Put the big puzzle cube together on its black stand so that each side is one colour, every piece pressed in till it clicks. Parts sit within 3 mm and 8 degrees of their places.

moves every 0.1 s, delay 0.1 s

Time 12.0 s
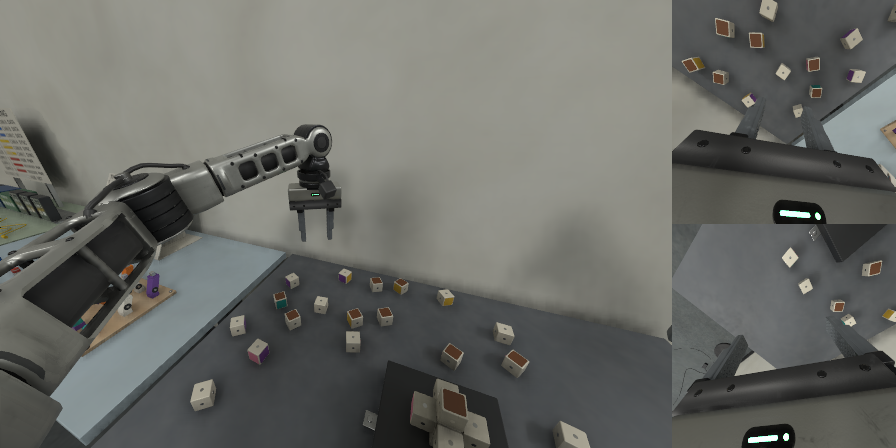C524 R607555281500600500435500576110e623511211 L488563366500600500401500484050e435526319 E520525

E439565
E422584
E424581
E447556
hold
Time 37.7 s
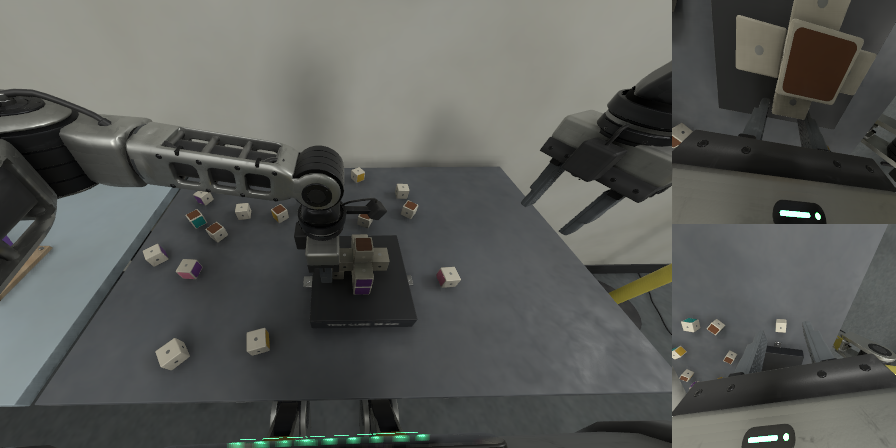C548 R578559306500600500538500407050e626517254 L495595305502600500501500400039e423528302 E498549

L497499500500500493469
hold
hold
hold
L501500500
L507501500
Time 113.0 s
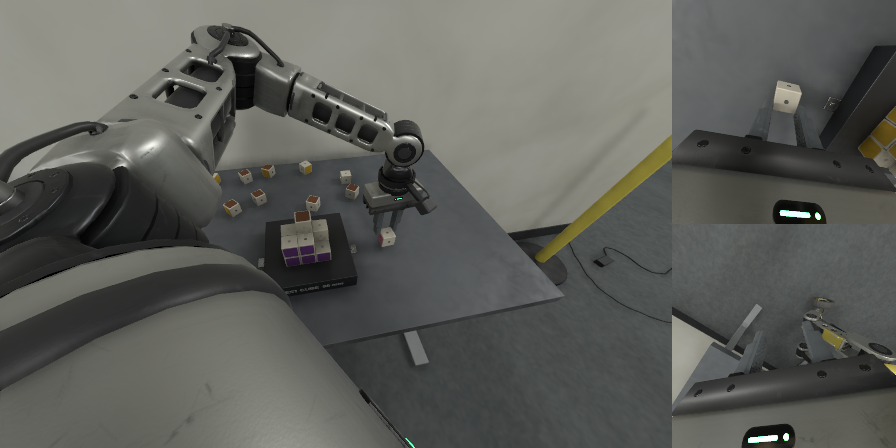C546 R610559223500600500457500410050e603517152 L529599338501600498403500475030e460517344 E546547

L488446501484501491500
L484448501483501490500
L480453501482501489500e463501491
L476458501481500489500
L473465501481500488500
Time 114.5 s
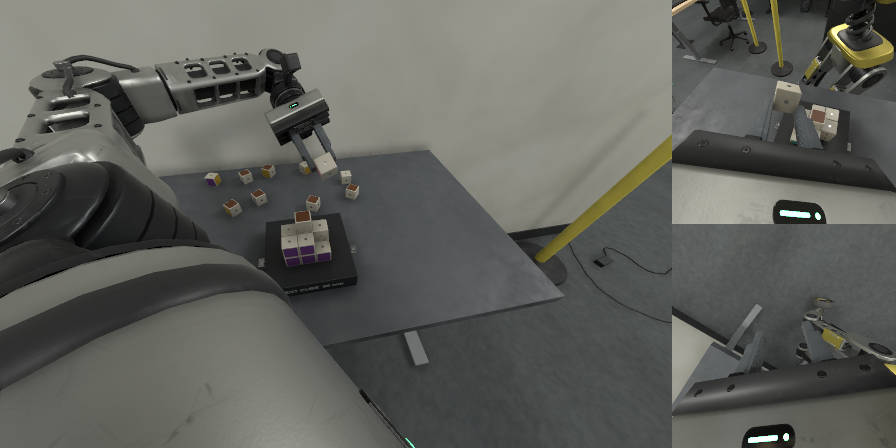C546 R610559223500600500457500410050e603517152 L494555340546549426411527463030e417526330 E546547

hold
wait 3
L500501499
hold
hold
hold
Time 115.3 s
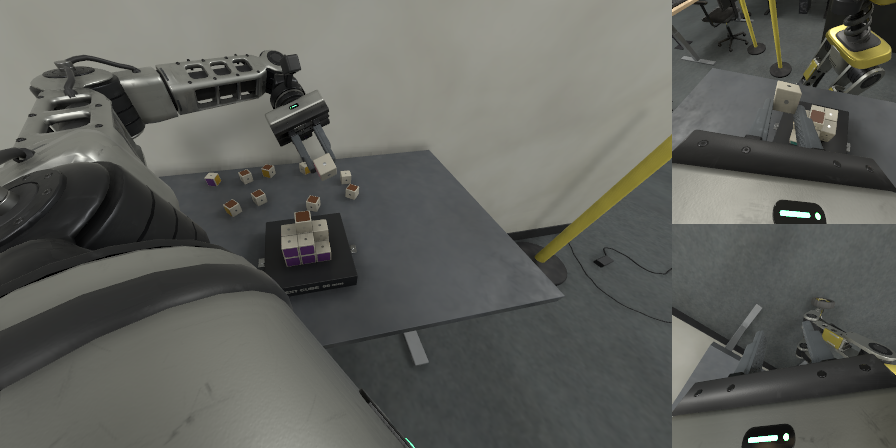C546 R610559223500600500457500410050e603517152 L494555340545549426411527464030e417526330 E546547

L493500499507500504500
L486500499515500508500
L480499498522501512500
L476500497526501515500
L474501497528501516500
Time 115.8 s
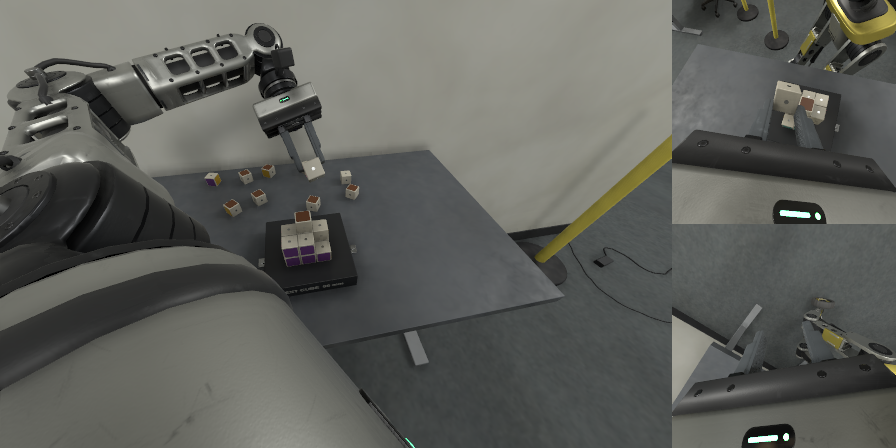C546 R610559223500600500457500410050e603517152 L487555339536572441407523470030e413527326 E546547

L473503497529502517500
L474509497528502517500
L476516497527501517500e491508489
L482521498524501515500e493508491
L490523499519501511500e496506494
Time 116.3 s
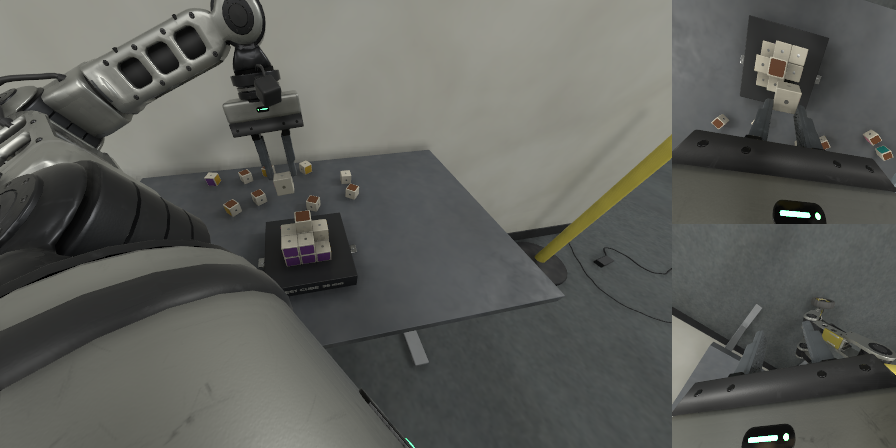C546 R610559223500600500457500410050e603517152 L473560337508599487402506480030e406530319 E546547

L496521500510501506500
L498516500
L499508500
L500502499500500500500
hold
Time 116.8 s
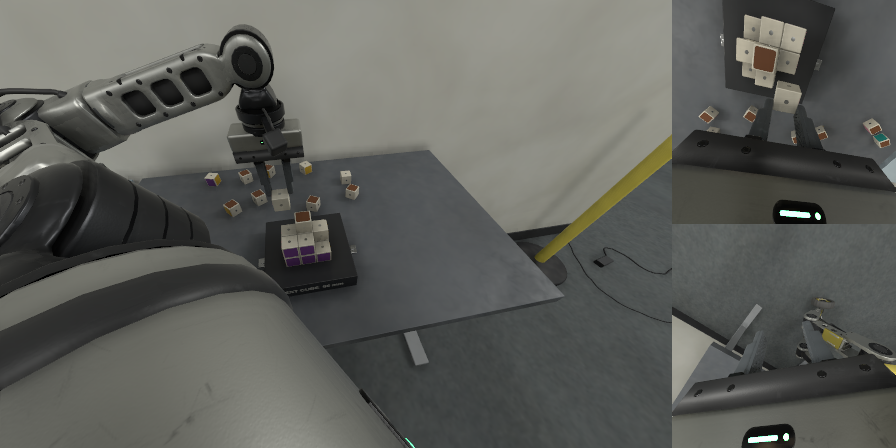C546 R610559223500600500457500410050e603517152 L472569337500600500402500482030e404532317 E546547

hold
L501510500
L502521500
L502527499
L502527498
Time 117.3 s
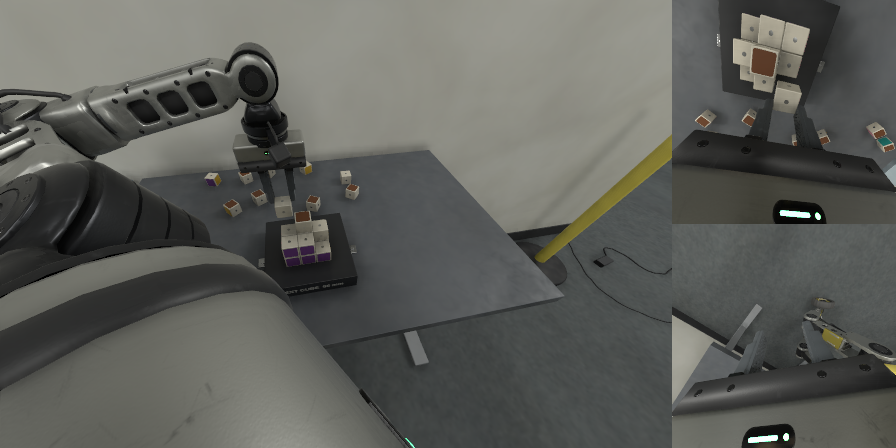C546 R610559223500600500457500410050e603517152 L472575337500600500402500481030e404532317 E546547

L502521498
L502514498
L501508499
L501503500500500500514
L501501500500500500508
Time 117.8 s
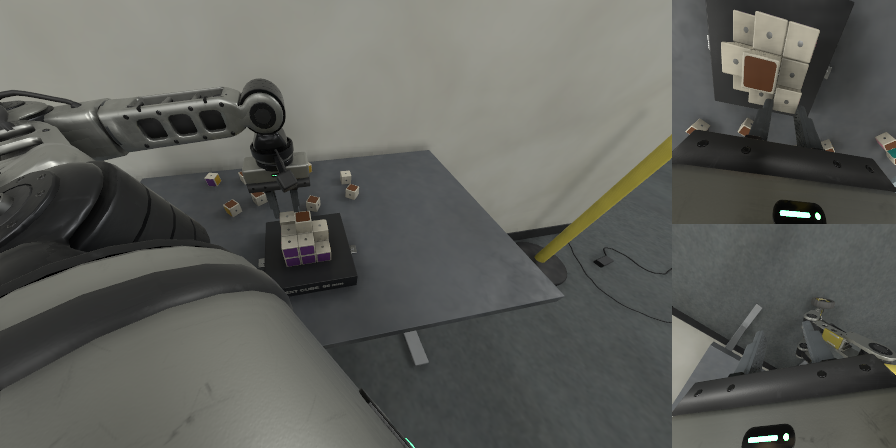C546 R610559223500600500457500410050e603517152 L473583336500600500402500481030e404532316 E546547

hold
hold
L499500500
L498498499
L496495498
L489496492
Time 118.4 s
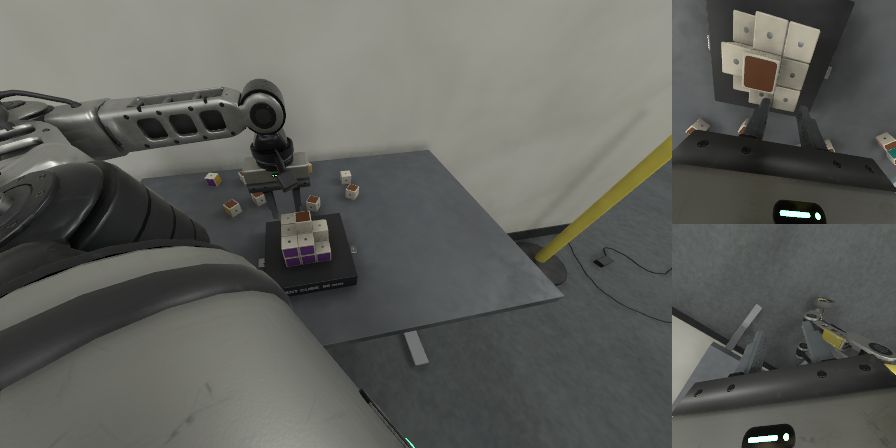C546 R610559223500600500457500410050e603517152 L473583336500600500402500481038e403532316 E546547

L484499487e487509480
L488505490e491507485
L496509497e497504494
L499508500
hold
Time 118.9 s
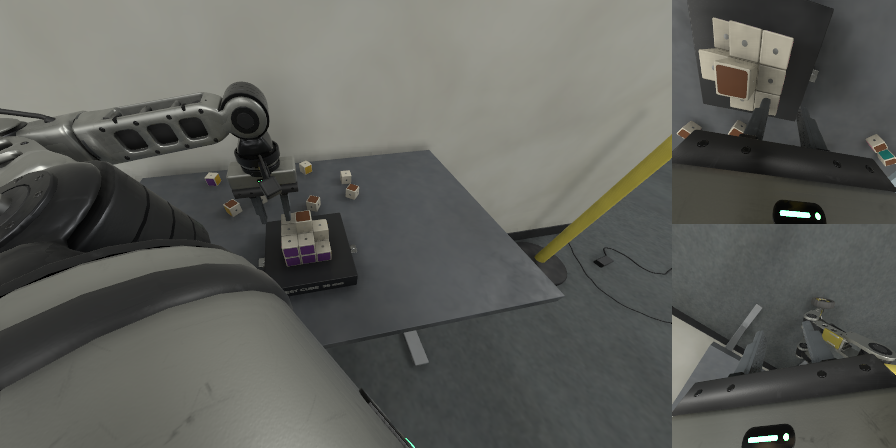C546 R610559223500600500457500410050e603517153 L468583332500600500402500481038e399535309 E546547

hold
hold
L500497500
L501490503499498502500
L510487516500491501500
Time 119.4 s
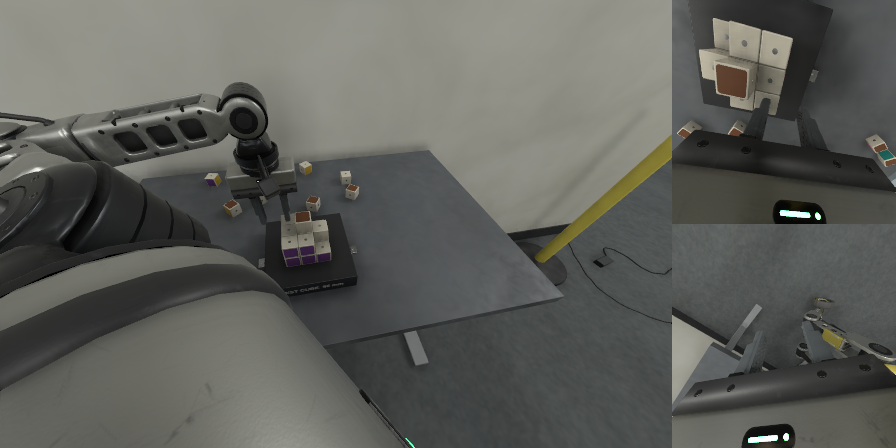C546 R610560223500600500457500410050e603517152 L468583332501600500402501481038e399535309 E546547

L519491531500482500512
L527496544500474500500
L532499551501469500500
L534500553501468500500
L534500554501467499500
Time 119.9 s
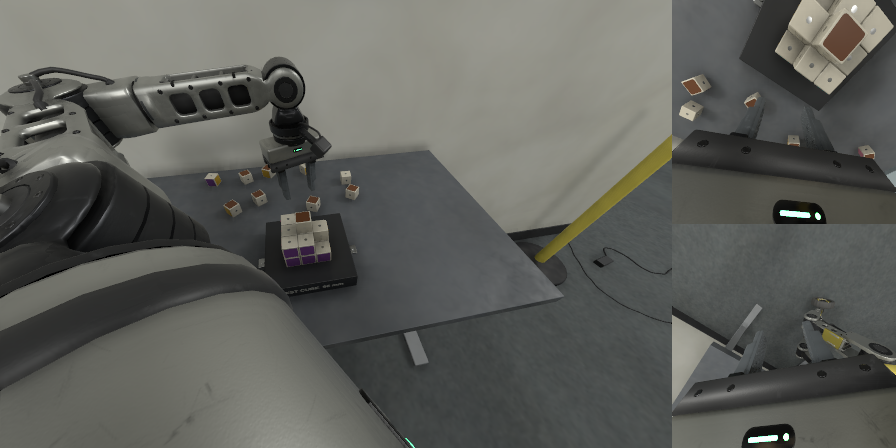C546 R610560223500600500457500410050e603517152 L479579350500600500415500447050e411528324 E546547

L533500554501467499500
L533502554501467499500e546486525
L533505554501468499500
L533508554502468499500
L531515550502469499500
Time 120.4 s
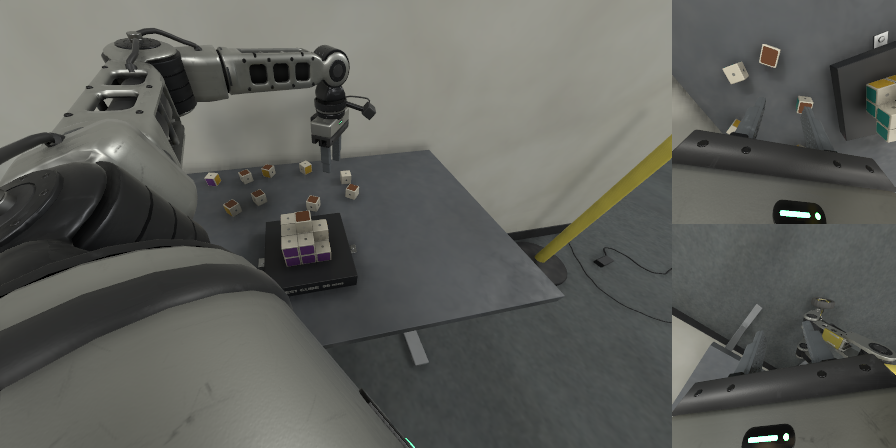C546 R610559223500600500457500410050e603517152 L498580382501600501466501406050e436520340 E546547

L529519547501471499500
L523524537501475499500
L516529527501480500500
L508526516501488500500
L503519506
